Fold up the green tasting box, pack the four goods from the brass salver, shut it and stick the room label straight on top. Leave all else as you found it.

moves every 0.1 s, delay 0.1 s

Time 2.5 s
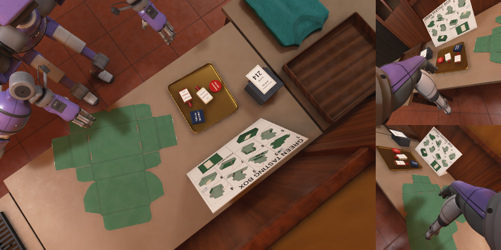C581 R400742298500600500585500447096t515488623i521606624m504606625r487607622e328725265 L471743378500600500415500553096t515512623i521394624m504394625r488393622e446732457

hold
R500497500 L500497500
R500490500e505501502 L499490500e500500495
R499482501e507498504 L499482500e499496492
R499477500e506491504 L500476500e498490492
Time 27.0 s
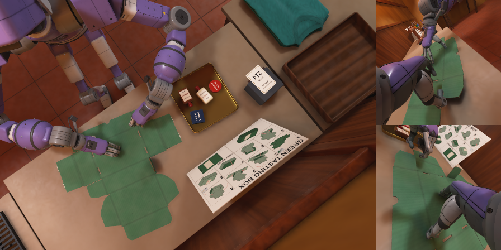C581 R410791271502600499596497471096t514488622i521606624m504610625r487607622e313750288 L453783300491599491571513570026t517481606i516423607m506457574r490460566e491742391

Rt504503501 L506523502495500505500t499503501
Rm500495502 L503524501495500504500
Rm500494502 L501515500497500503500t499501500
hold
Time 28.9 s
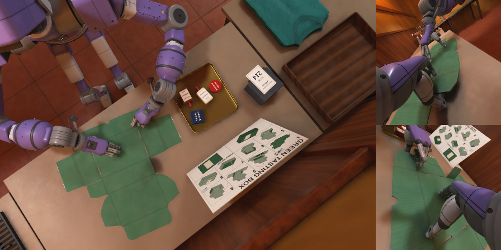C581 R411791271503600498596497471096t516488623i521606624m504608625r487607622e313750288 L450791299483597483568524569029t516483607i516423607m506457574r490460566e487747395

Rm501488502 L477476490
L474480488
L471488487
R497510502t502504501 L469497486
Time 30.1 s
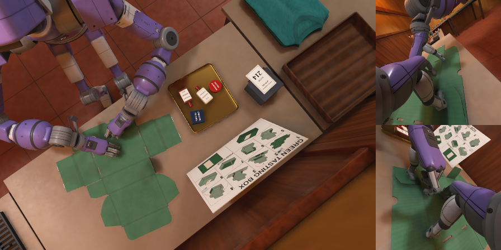C581 R411791271503600498596497471096t516489622i521606624m504605625r487607622e313750288 L423791287484597482568524570029t516484607i516423607m506457574r490460566e478758378

R498510501502500503500t501503501 L500504499
L501492500
Rm501492502 L504475501501500500500
R498511502m500493502 L507461502501500499500
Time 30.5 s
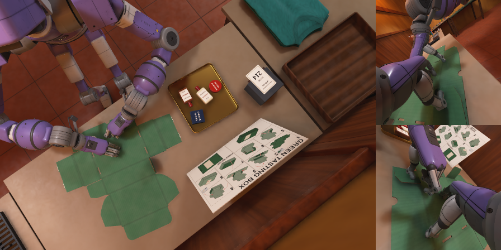C581 R411791270503600498596497471096t516489622i521606624m504603625r487607622e313750288 L424788288484597483568523570029t516484607i516423607m506457574r490460566e478758378

Rm500494502 L509459502502500498500
L520470501502501499500
Rm501495502 L535483499502501498500
Rt500503500m501496501 L546493498502501498500
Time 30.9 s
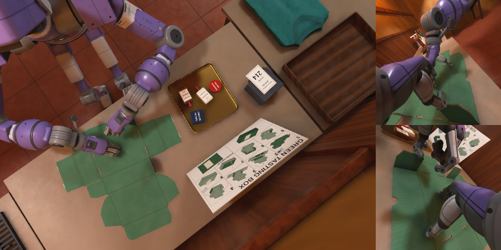C581 R411790271503600498596497471096t516489623i521606624m504603625r487607622e313751288 L431773288486598485569520570029t516484607i516423607m506457574r490460566e483752375

L549500497503502498500
Rm501497502 L550505497503502498500
Rm501497502 L549508498502502498500
Rm501498502 L548513498502501498500
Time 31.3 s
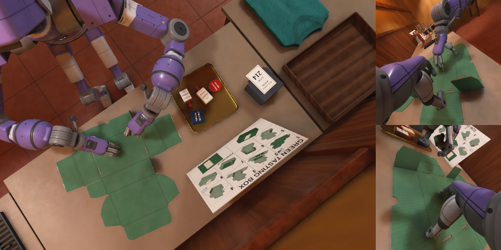C581 R411791271503600498595497470096t516490622i521606624m504604625r487607622e313750288 L452774288489599489571516569029t516484607i516423607m506457574r490460566e489745378

L548518498502501498500
L544523498501502498500
Rm501499502 L543527498501502498500
L542528499
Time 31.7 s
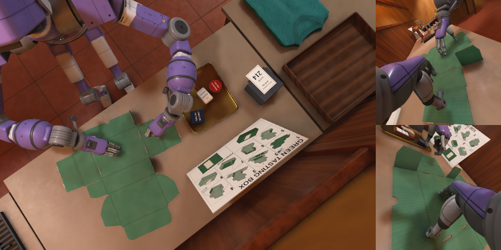C581 R410790271503600498595497470096t516490622i521606624m504604625r487607622e313750288 L471782287491599491573513567029t516484607i516423607m506457574r490460566e490743378

Rm501500501 L541528499501501499500
L528520499
R499511501m501501501 L511507499
hold
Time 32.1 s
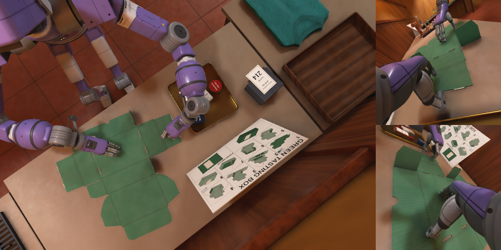C581 R410790271503600498595497470096t516490622i521606624m504604625r487607622e312750288 L485791287491599493574512566029t516484607i516423607m506457574r490460566e488744374

Rm501502501
hold
Rm501502501
Rm501503501
hold
Rm501504501
Rm501504500
Rt500502500
Rm501505500 L500502499
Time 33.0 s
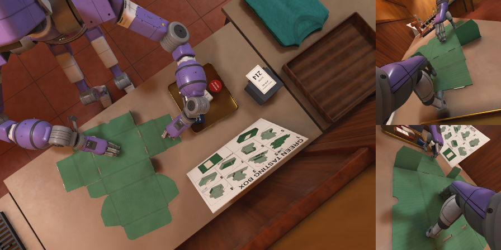C581 R410790271503600498595497470096t516490622i521606624m504605626r487607622e312750288 L485791287492599493574511566029t516484607i516423607m506457574r490460566e489744374

L500506499
L499513499
L497512498
Rm501505501 L495506496
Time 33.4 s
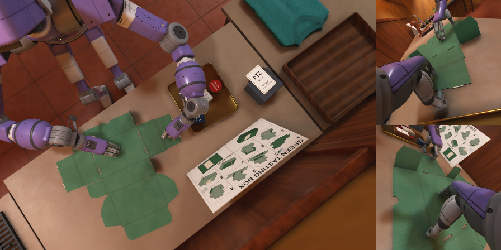C581 R410791271502600498595497470096t516491622i521606624m504605625r487607622e313750288 L485794287492599493574511566029t516484607i516423607m506457574r490460566e488745373

Rm501506500 L494502496
L494502496
L495502497t499500500
hold
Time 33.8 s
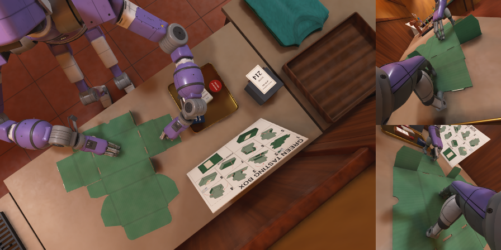C581 R410790271502600498595497470096t515491622i521606624m504605625r487607622e312750288 L483794286492599493574511566030t516485607i516423607m506457574r490460566e487746373

Rm501506500 L497500498t500498499
L497497497
L496493497500500500500t501497499
Rm501502501 L496490497
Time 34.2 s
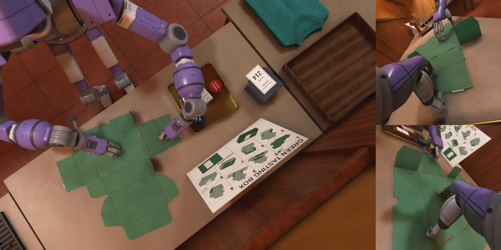C581 R410791271502600499595498470096t515490622i521606624m504610625r487607622e313750288 L483794286492599493574510566031t515486608i516423607m506457574r490460566e487746373

Rm501500501 L494488496t502496498e504494500
Rm500499501 L493486495t502495498
Rm500498501 L490485495
Rm500497501 L487484494t502495497
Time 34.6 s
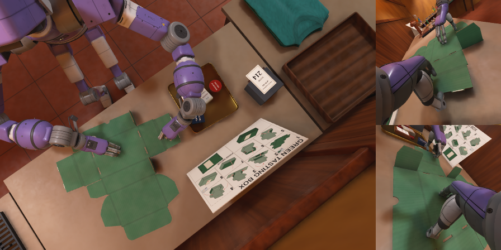C581 R411791271502600499596498470096t515490622i521606624m504611625r487607622e313750288 L482788286493600493574510566031t515486608i516423607m506457574r490460566e489743373

Rt501502501m500496501 L485485492t502494497
Rm501496502 L485488492
Rm501495502 L484490492
Rt502503501m501495502 L484493493
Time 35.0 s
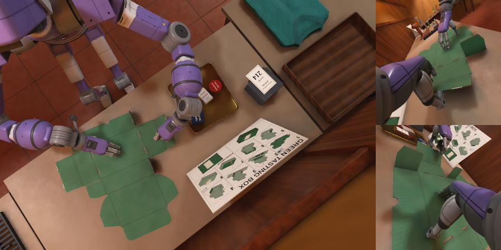C581 R411791271502600498595498470096t515489622i521606624m504609625r487607622e313750288 L478781284493600493574510566027t516482606i516423607m506457574r490460566e490742372

L488497494
Rm501494502 Lt501500499
Rm501493502 L506503502t501501500
L518503508499500502500t500502500
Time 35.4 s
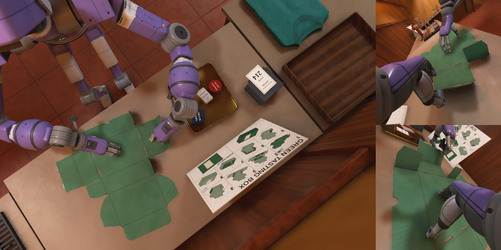C581 R411791271502600499596498470096t515489622i521606624m504609625r487607622e313750288 L475778282493599493574510566025t517480605i516423607m506457574r490460566e490742371

Rm501492502 L526504511498500503500t499503501
L526508511497500503500t499503501
Rm501491502 L517516507497500504500
L508524503496500504500
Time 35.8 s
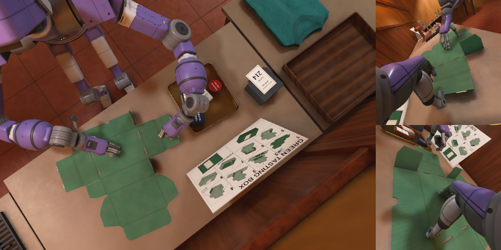C581 R411791271502600499596498471096t515489622i521606624m504609625r487607622e313750288 L484781287489599490574515566028t516483606i516423607m506457574r490460566e490741374

Rm501490502 L502528500496500504500
L501529500496500504500
Rm501489502 L501520499
Rt502503501 L500509499499500501500
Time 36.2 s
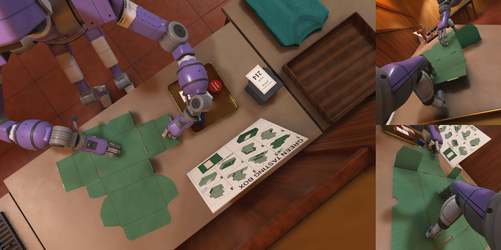C581 R411791271502600499596498471096t515489622i521606624m504609625r487607622e313750288 L485792287482597484573524564029t516483607i516423607m506457574r490460566e488746375

Rm501489502
Rm501488502 L500501500
hold
Rm501488502
hold
Rm501487502
hold
Rt502503500m501486502
Lt499501500
Rt502504501
Rt502503501
Rm501486503 L494500496
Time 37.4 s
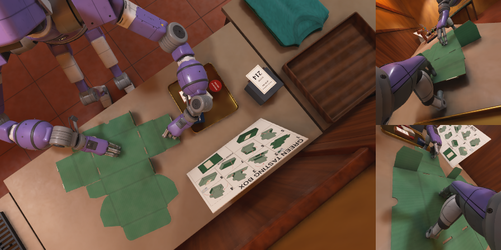C581 R411791271502600498596497471096t516488622i521606624m504607625r487607622e313750288 L485793287482597484573524564029t516484607i516423607m506457574r490460566e487747375

L484500491
L479489489
Rm501490502 L480472490e506492499
L481459490t501500500
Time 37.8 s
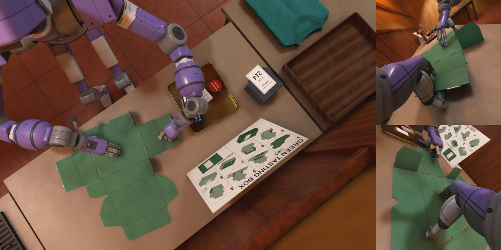C581 R411791270503600498596497471096t516489622i521606624m504604625r487607622e313751288 L479791284482597484573524564029t515484607i516423607m506457574r490460566e486748374

Rt502503500 L478455489
Rm501491502 L472458487501501500500
L467463485502501499500
Rm501492502 L461470482503500497500t500499499
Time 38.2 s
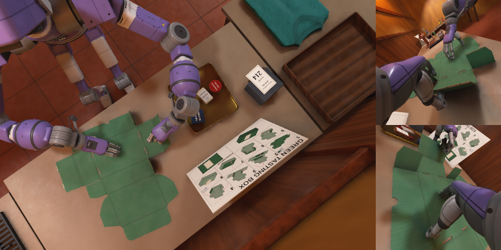C581 R411791270503600498596497471096t516489622i521606624m504604625r487607622e313751288 L469773280483597484573523564030t516484607i516423607m506457574r490460566e489743372

L457477480503500496500
L454488479503500496500
Rm501493502 L452497478503500497500
L464502484502500498500
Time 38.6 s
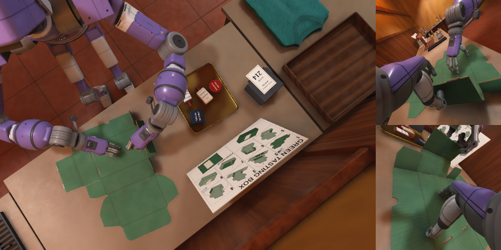C581 R411790271503600498596497471096t516490622i521606624m504605626r487607622e313751288 L452763272488599489574516565029t516483607i516423607m506457574r490460566e486741360

L483502492
Rm501493502 L500494499501499499500
Rm501494502 L508483502502498498500
R498499502 L510476503503498497500
